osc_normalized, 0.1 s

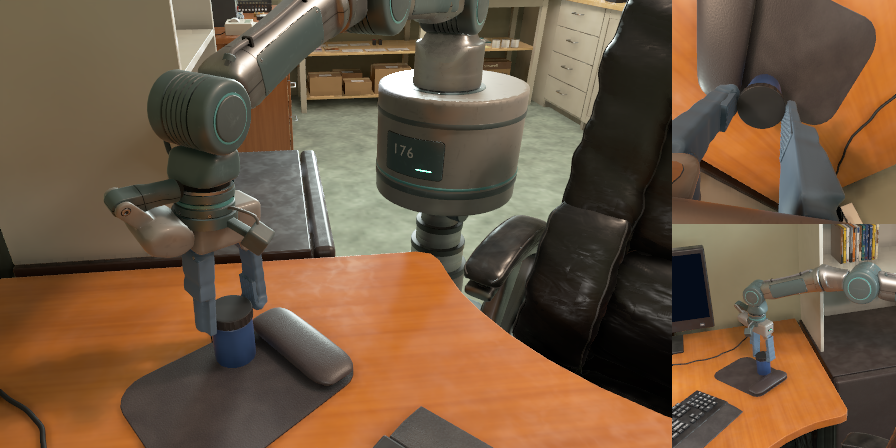R 818 109 75, 9 -2 -100, 99 -12 10, 54. Camera 1096 528 468, -68 -55 -48, -63 78 -1

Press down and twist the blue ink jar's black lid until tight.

[-0.001, -0.009, -0.002, 0.001, 0.001, -0.091, 0.02]
